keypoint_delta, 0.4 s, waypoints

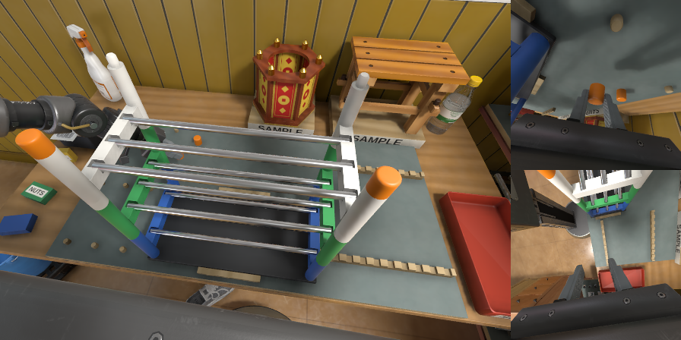R 338 196 191, -15 98 -11, 7 12 99, 44. L -256 621 517, 56 80 23, -38 0 92, 27. Base. Head 9 54. Camera 717, 0 81 58, 100 0 0

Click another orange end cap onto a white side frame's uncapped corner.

R500500499 L500354501510501474490501522
